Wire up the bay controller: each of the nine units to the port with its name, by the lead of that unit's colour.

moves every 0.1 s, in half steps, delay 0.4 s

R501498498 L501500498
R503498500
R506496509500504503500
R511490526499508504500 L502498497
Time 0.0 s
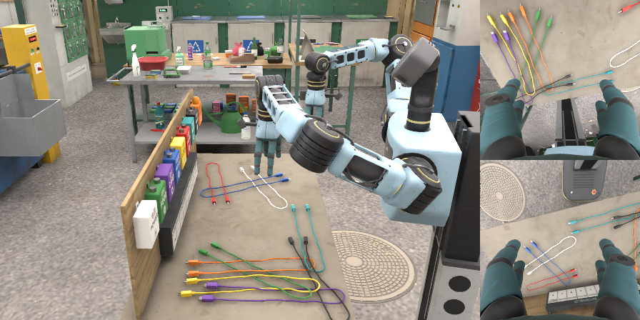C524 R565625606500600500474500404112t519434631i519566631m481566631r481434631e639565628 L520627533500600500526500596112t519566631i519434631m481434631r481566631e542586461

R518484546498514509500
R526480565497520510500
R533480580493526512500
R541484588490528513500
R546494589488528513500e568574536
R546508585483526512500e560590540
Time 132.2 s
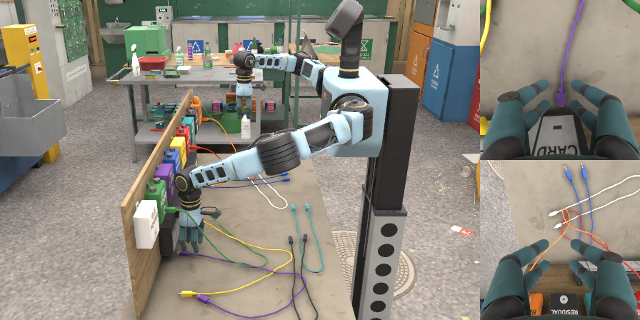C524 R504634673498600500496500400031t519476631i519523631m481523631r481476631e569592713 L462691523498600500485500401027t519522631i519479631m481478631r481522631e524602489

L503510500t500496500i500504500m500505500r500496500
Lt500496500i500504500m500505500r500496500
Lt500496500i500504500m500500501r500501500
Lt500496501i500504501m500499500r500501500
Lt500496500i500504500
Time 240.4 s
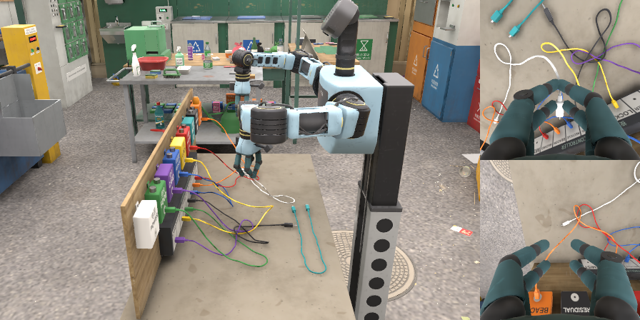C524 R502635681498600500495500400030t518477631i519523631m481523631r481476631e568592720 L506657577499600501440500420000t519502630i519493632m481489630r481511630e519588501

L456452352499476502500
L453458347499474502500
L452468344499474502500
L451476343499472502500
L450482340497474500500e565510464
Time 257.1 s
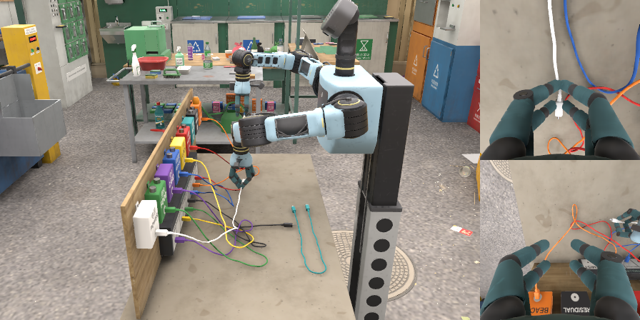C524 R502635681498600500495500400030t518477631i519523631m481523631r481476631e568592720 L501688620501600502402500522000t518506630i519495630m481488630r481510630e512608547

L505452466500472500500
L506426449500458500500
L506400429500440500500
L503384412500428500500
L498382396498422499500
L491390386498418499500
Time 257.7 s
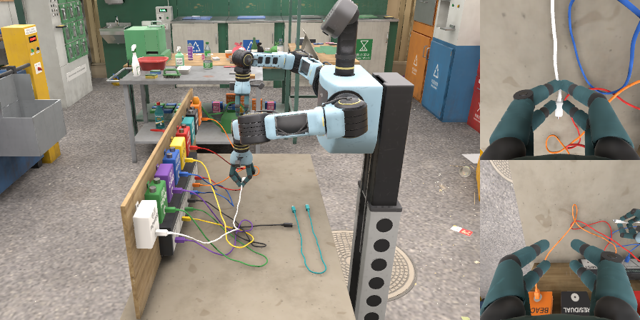C524 R502635681498600500495500400030t518477631i519523631m481523631r481476631e568592720 L501683617500600502401500512000t518506630i519495630m481488630r481510630e510603541

L481402376498418499500
L470412370498416499500
L463422367497416498500
L455430366498416496500
L448442366500418497500e554476411
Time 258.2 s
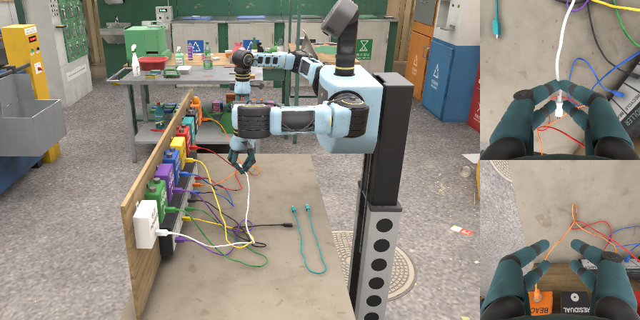C524 R502635681498600500495500400030t518477631i519523631m481523631r481476631e568592720 L500659596499600502409500459000t518506630i519495630m481488630r481510630e512590518

L437454368498418499500
L429468372498420499500
L426484379498424499500
L428512399498436499500
L438544423497450500500
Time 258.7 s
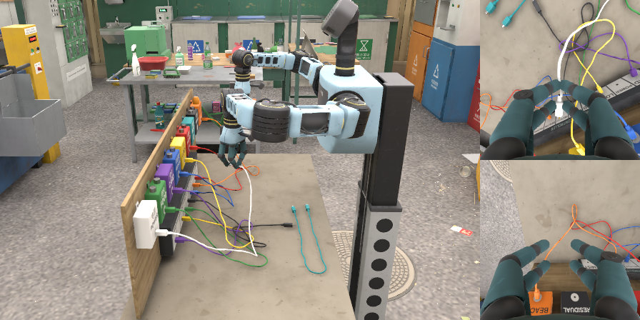C524 R502635681498600500495500400030t518477631i519523631m481523631r481476631e568592720 L490643566499600502455501411000t518506630i519495630m481488630r481510630e524584496

L450582453497468500500
L464612475
L474632488
L482640491
L486636489e480546523
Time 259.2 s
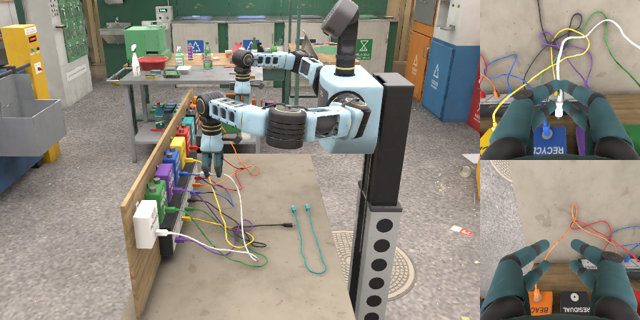C524 R502634681498600500495500400030t518477631i519523631m481523631r481476631e568592720 L475647546500600501498501400000t518506630i519495630m481488630r481510630e528587490

L485624484
L483602480
L481578478
L483550482
L490528487
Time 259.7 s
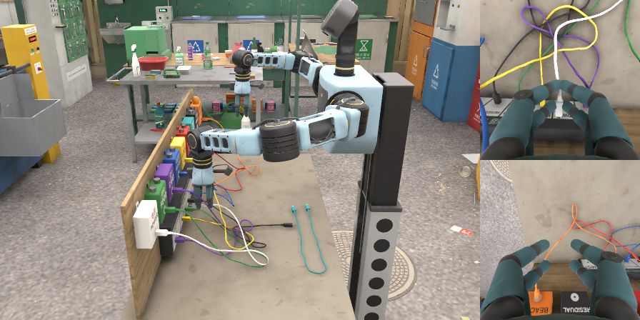C524 R502635681498600500495500400030t518477631i519523631m481523631r481476631e568592720 L470673544500600500500500400000t518506630i519495630m481488630r481510630e524597494

L496512492
L500504497
hold
hold
hold
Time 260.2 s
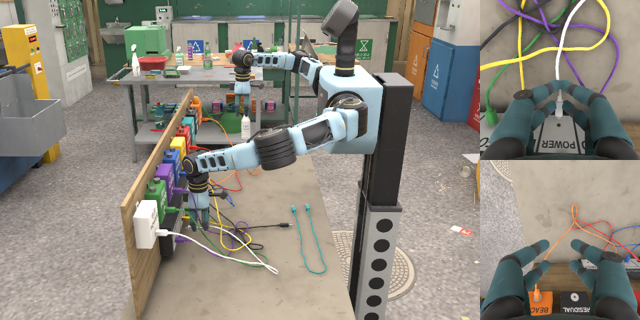C524 R502634681498600500495500400030t518477631i519523631m481523631r481476631e568592720 L467686540500600500500500400000t518506630i519495630m481488630r481510630e523602496

hold
L490500500
L480500500
L476500502
L480500500
L486498499
L491498498
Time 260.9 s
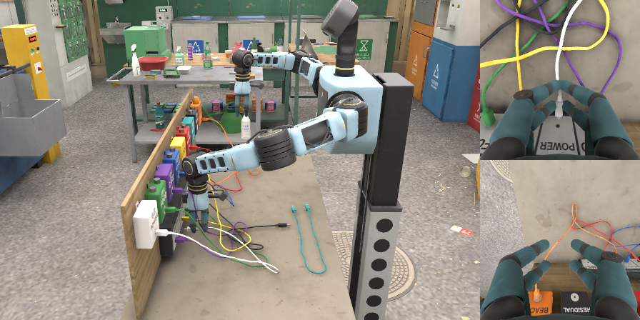C524 R502634681498600500495500400030t518477631i519523631m481523631r481476631e568592720 L465687540499600500500500400000t518506630i519495630m481488630r481510630e522603497

L491498498
L493498500
L490498500
L487498500
L483500500
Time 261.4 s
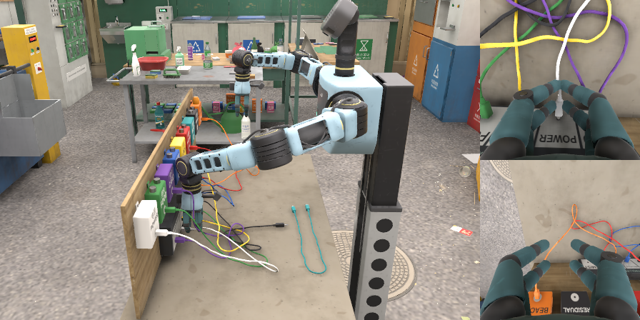C524 R502634681498600500495500400030t518477631i519523631m481523631r481476631e568592720 L462687540499600500500500400000t518506630i519495630m481488630r481510630e520603500

L481500498
L480500500
L478500499
hold
hold
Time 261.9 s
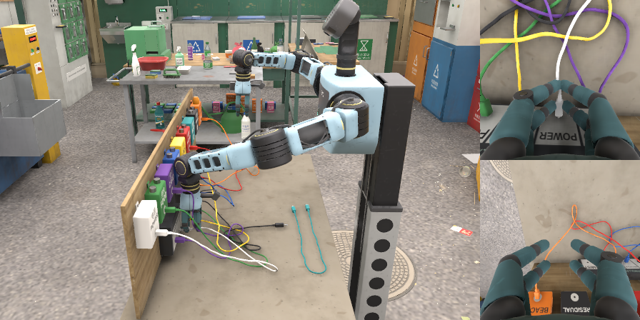C524 R503634681497600500495500400030t518477631i519523631m481523631r481476631e568592720 L461687541500600500500500400000t518506630i519495630m481488630r481510630e520604501

L491500498
L496500499
L496500499
L496500499
hold
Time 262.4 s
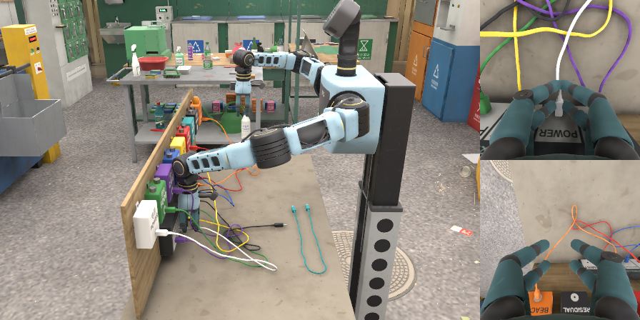C524 R503634681497600500495500400030t518477631i519523631m481523631r481476631e568592720 L459687541500600500500500400000t518506630i519495630m481488630r481510630e519604502

hold
L501500498
L506500499
L506500499
L506500499
hold
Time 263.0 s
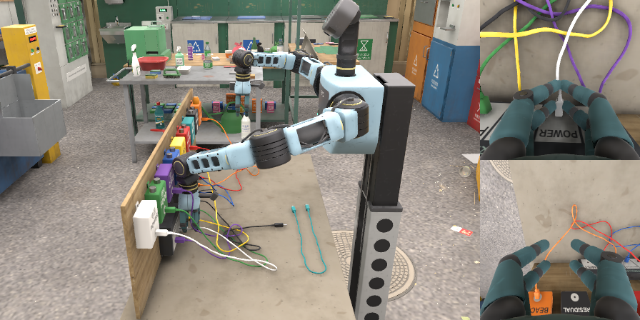C524 R503634681498600500495500400030t518477631i519523631m481523631r481476631e568592720 L460687541499600500500500400000t518506630i519495630m481488630r481510630e519604502

hold
R505498496500494500500 Lt500469476i500543456m500544460r500455458
R506498492500484500500 Lt500486490i500525481m500528483r500472482
R510498483500466500500 Lt500508499i500494498m500500498r500501498
R513498472500444500500 Lt501516501i500482501m500489501r500513501
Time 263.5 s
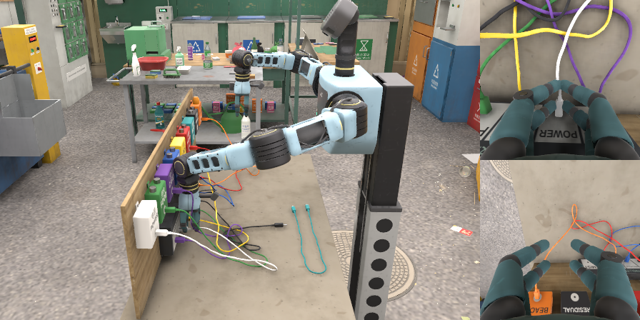C524 R502635681498600500495500400030t518477631i519523631m481523631r481476631e568592720 L460687541499600500500500400000t518506630i519495630m481488630r481510630e520603501

R514500461500422500500 L508496499t501517502i500479502m500488501r500514501
R516500452500406500500 L511492498t500515502i500482502m500488502r500513501
R515498446500396500500 L520482500t500510501i500493501m500495501r500505501
R515498444500392500500 L530474503t500503500i500499500m500499500r500501500
R513498442500390500500 L544460508t500497500m500501500r500499500
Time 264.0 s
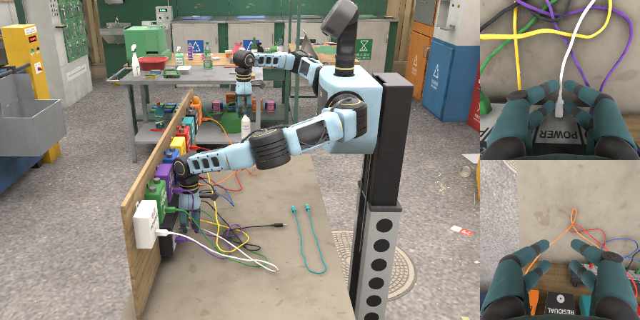C524 R504634677498600500525500403030t518477631i519523631m481523631r481476631e568592720 L460687541499600500500500400021t519520631i519483631m481481630r481519631e520603500

R510500440500390500500e464490488 L549444512t500495500
R510498437498390499500 L545422514i500501500m500501500
R509498434498390499500 L538402513
R509500432498390499500 L530384510
R506500429499392502500 L525370506
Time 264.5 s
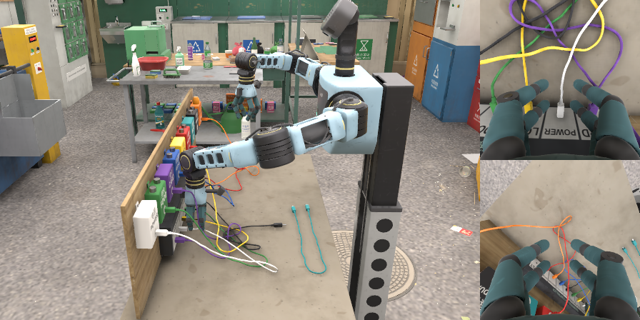C524 R506634665499600498587500451030t518477631i519523631m481523631r481476631e562591718 L467680542499600500500500400033t519525631i519476631m481476631r481524631e523600495

R507500428499392502500 L526360499e522444481
R508498423499390502500e442490467 L532360491
R510498420500390500500e439488462 L544376468
R511498418500390500500 L556398442500502500500
R514498415500392500500 L568432409500504500500
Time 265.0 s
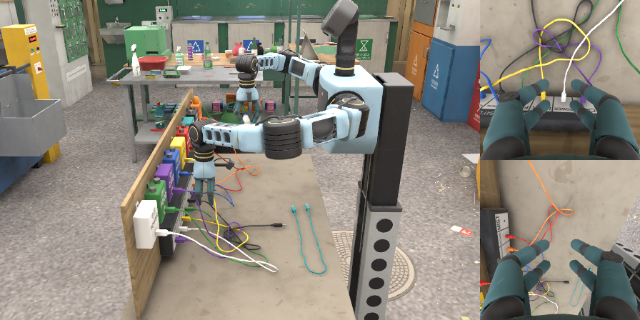C524 R508635650501600498595500531030t518477631i519523631m481523631r481476631e551590713 L473656544498600500500500400031t519523631i519477631m481477631r481524631e528590490

R515498416497396500500 L577460388500506500500
R516498425497408500500 L576480385500506500500
R516500439497424500500 L568492399
R510500460499446502500 L548496429498504499500
R506500479499468502500 L530498457
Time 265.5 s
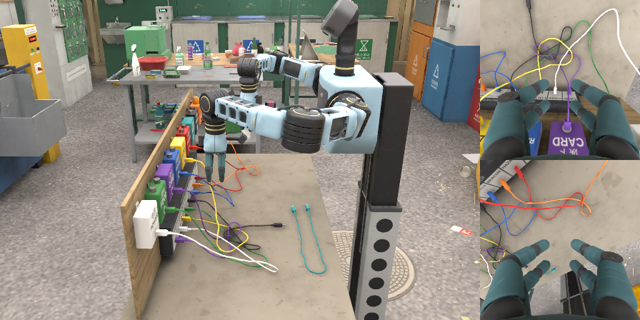C524 R510634632502600500542499591030t518477631i519523631m481523631r481476631e537588703 L485636530497600500498500400030t519523631i519477631m481477631r481524631e542585478

R503500492 L514498481
R503500500498494499500
hold
R503498502500500500500
hold
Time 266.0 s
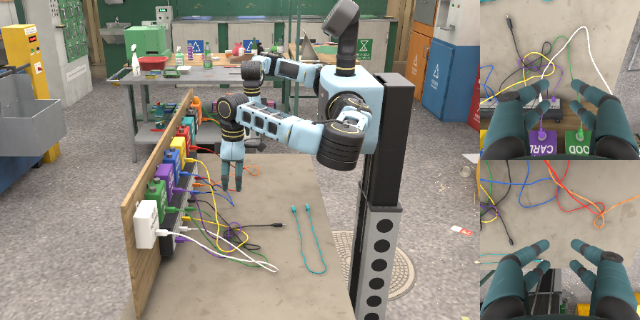C524 R512634623502600500505500600030t518477631i519523631m481523631r481476631e531588697 L495635515497600500495500400030t519523631i519477631m481477631r481524631e557590470

hold
hold
hold
L502498504
hold
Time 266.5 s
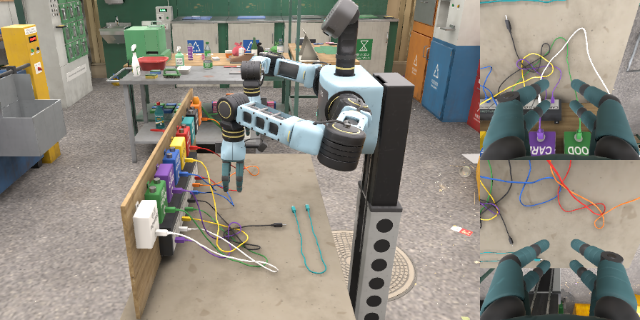C524 R512634623502600500504500600030t518477631i519523631m481523631r481476631e531588697 L495635515498600500495500400030t519523631i519477631m481477631r481524631e557590470

L502498504
L502498504
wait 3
B496500505
B486498519
B473496536
R513496500 B463495550
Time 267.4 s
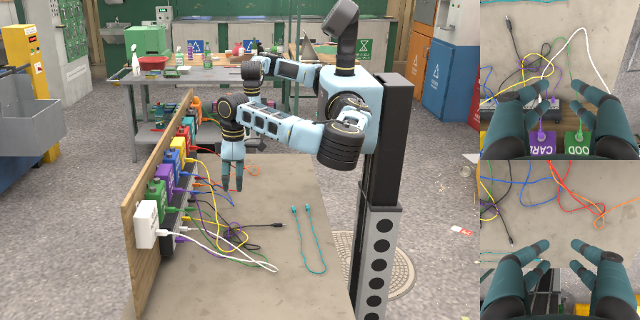C524 R512634623502600500504500600030t518477631i519523631m481523631r481476631e531588697 L495635516498600500495500400030t519523631i519477631m481477631r481524631e557590470

B459495555
B462495551
B471496538
B486498520
hold
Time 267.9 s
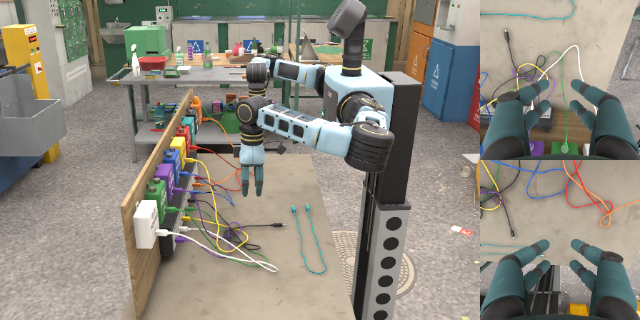C524 R521634614502600500492500600030t518477631i519523631m481523631r481476631e532588688 L517635505498600500507500400030t519523631i519477631m481477631r481524631e590590467

hold
hold
hold
hold
hold
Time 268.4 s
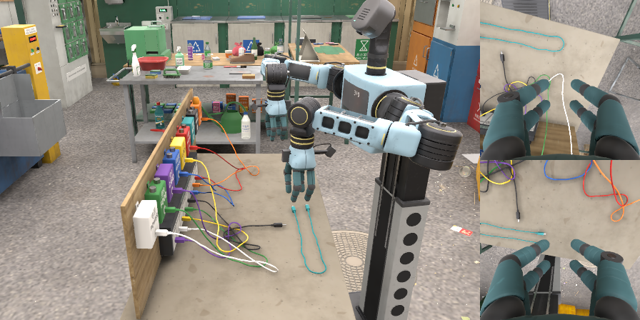C524 R530634608502600500483500599030t518477631i519523631m481523631r481476631e533588683 L536634499497600499516500401030t519523631i519477631m481477631r481524631e606590468

hold
hold
hold
hold
hold
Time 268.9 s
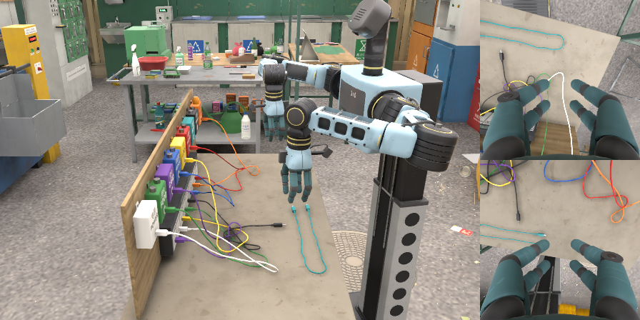C524 R530634608502600500483500599030t518477631i519523631m481523631r481476631e533588683 L536634499497600500516500401030t519523631i519477631m481477631r481524631e606590468

R507508498500494500500
R508520489500486500500
R515548474500468500500
R525574456500450500500
R537604440500430500500
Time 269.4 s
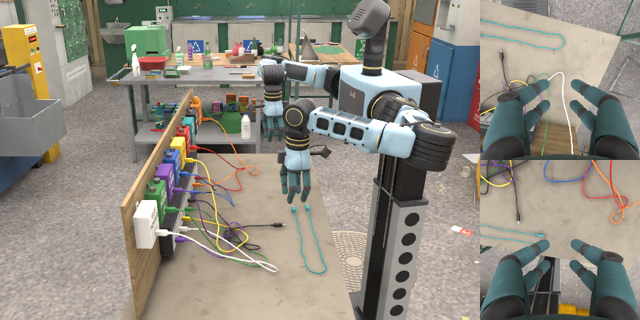C524 R530634608502600500483500599030t518477631i519523631m481523631r481476631e533589683 L536635499498600500516500401030t519523631i519477631m481477631r481524631e606590468

R547626428499414502500
R553638422497406500500
R556642422497402500500
R556640429497402500500
R551634438497404500500
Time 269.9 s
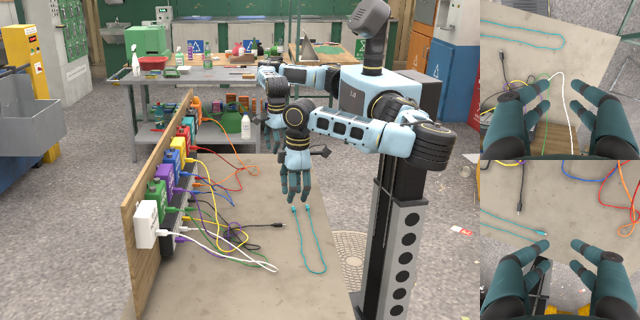C524 R534649599502600502452500588030t518477631i519523631m481523631r481476631e528596673 L536635499498600499516500401030t519523631i519477631m481477631r481524631e606590468

R541616456497414500500
R530592473497428500500
R518560486497450500500
R511536496497470500500
R504516501
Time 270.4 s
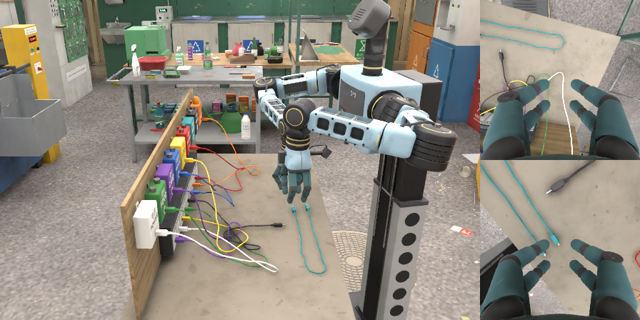C524 R545679584501600503406500534030t518477631i519523631m481523631r481476631e527610654 L536635499498600500516500401030t519523631i519477631m481477631r481524631e606590468

hold
hold
hold
R502516504499488502500t500504500i500495500m500495500r500505500
R501534506499478502500
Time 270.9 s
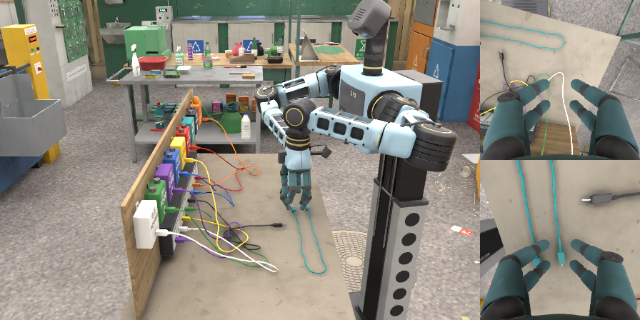C524 R548690581500600502400500505030t518477631i519523631m481523631r481476631e528613650 L536635499498600500516500401030t519523631i519477631m481477631r481524631e606590468

R502542504499480502500t500504500m500495500r500505500
R500536503t500504500i500495500m500495500r500505500
R502522501500496500500t500504500m500495500r500505500
Rt500504500i500495500m500495500r500505500
Rt500504500i500495500m500495500r500505500
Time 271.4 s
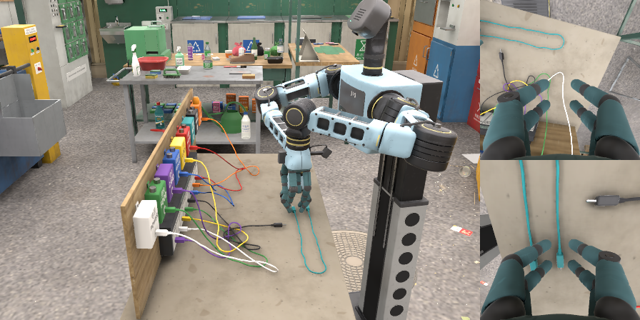C524 R548695581500600502400500495021t518482631i519519631m481518631r481481631e528615650 L536635499498600500516500401030t519523631i519477631m481477631r481524631e606590468

Rt500504500i500495500m500495500r500505500
Rt500504500i500495500m500499500r500501500
R500500503t500504500i500495500r500500499
Rt500504500i500495500m500500499r500500499
Rt500504500i500495500
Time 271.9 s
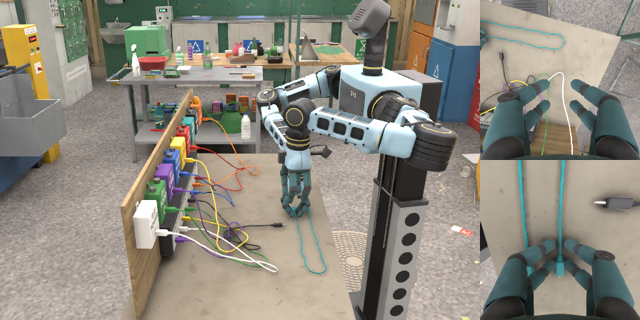C524 R548697581500600502400500494009t518487631i519513631m481513632r481486631e528616649 L536635499498600500516500401030t519523631i519477631m481477631r481524631e606590468

Rt500504500i500495500
Rt500505500i500495500
Rt500505500i500494500
R503502502t500506499i500493499
Rt500504499i500495498m500498500r500501500
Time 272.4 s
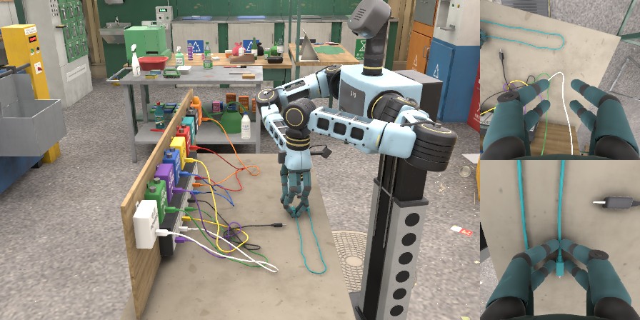C524 R548697581500600502400500494000t518492631i519507631m481514631r481486631e528616649 L536635499498600500516500401030t519523631i519477631m481477631r481524631e606590468

Rt500519490i500473484m500476488r500524489
R503498502t500531477i500457462m500458469r500542469
R503488502t500539466i500450443m500452452r500549452
R503474502t500538467m500452452r500547453
R500462503t500535470i500452445
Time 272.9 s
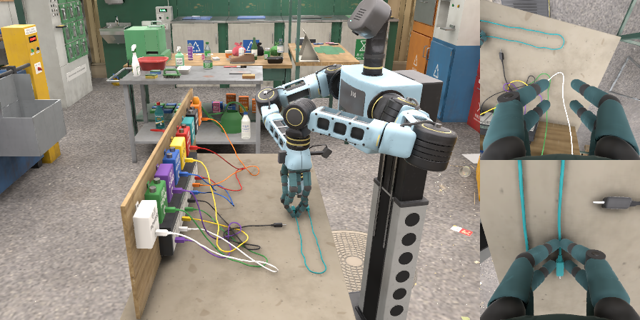C524 R548697581499600501400500494000t518494632i519507632m481512631r481488631e528616649 L536635499498600500516500401030t519523631i519477631m481477631r481524631e606590468

R500458503
R502462501
R502470501
R502482501
hold
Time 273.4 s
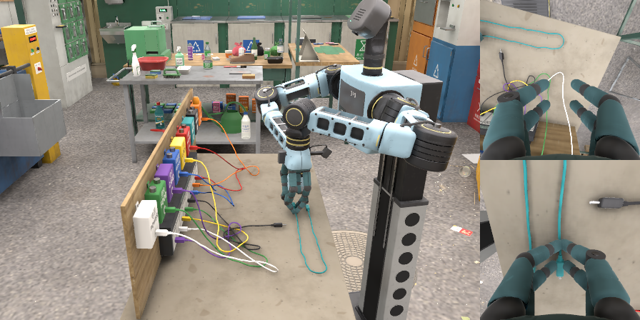C524 R548692581500600502400500494000t518498629i519506632m481511630r481489630e528613650 L536635499498600500516500401030t519523631i519477631m481477631r481524631e606590468

hold
hold
R498494506500508500500
R494488508500518500500
R484474515500538500500
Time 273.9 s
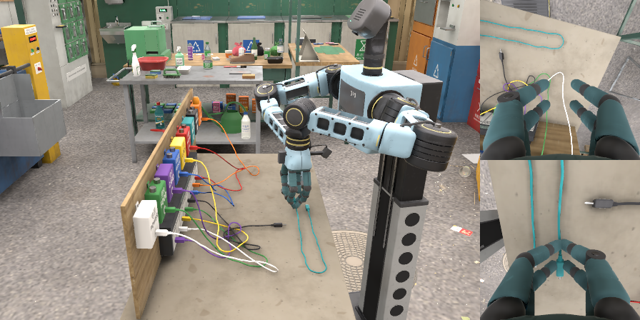C524 R548688581500600502400500494000t519498629i519506632m481511630r481489630e527611650 L536635499498600500516500401030t519523631i519477631m481477631r481524631e606590468

R474462521500560500500
R464448531500582500500
R458438539500598500500e498470556
R455432546500608500500e502470561
R456430549500612500500
R457430550500614500500
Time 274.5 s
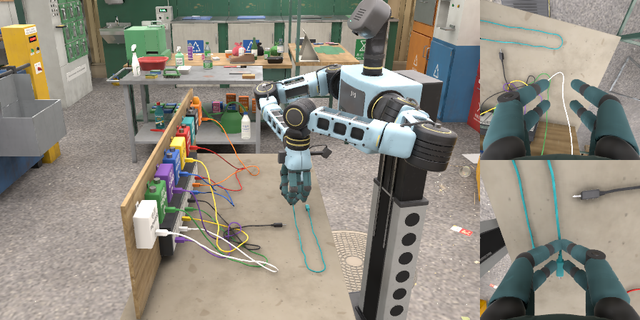C524 R545683583500600502402500520000t519498629i519506632m481511630r481489630e527610656 L536635499498600500516500401030t519523631i519477631m481477631r481524631e606590468

R459430552500614500500
R462430554502614501500
R464432555502614501500
R467436558502614501500
R467444560500614500500
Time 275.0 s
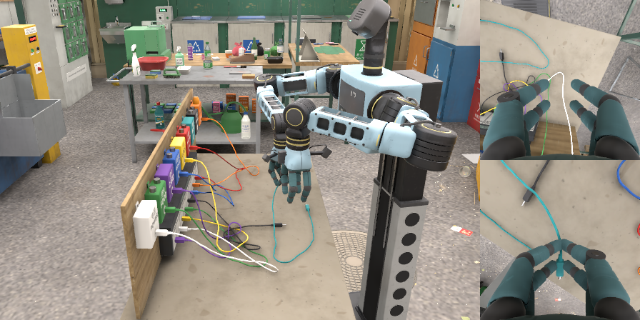C524 R535668593502600500447501585000t519498629i519506632m481511630r481489630e528604670 L536635499498600500516500401030t519523631i519477631m481477631r481524631e606590468

R465458566501614498500
R463472570501614498500e530482557
R460484573501614498500
R460492573502614501500
R460498573502614501500
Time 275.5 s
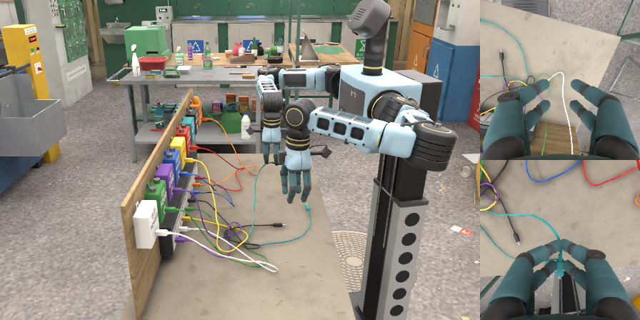C524 R527654605501600499530501595000t519498629i519506632m481511630r481489630e533599683 L536635499498600500516500401030t519523631i519477631m481477631r481524631e606590468

R460500570502614501500
R462504567500614500500
R463508562500614500500
R464514558501614498500
R465520554503612500500e520500523
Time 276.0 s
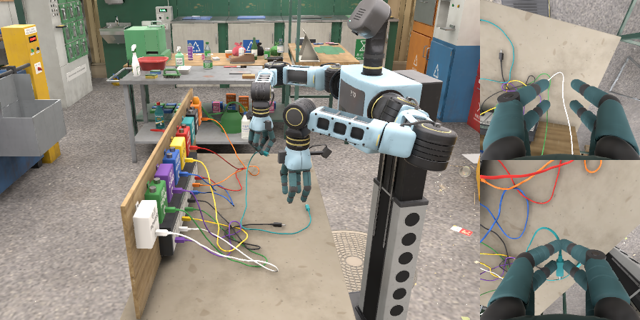C524 R517652622500600498595500531000t519498629i519506632m481511630r481489630e540597695 L536635499498600500516500401030t519523631i519477631m481477631r481524631e606590468

R464528551503612500500
R464532548502614501500
R462532544500614500500
R460534543500612500500
R454540541500606500500
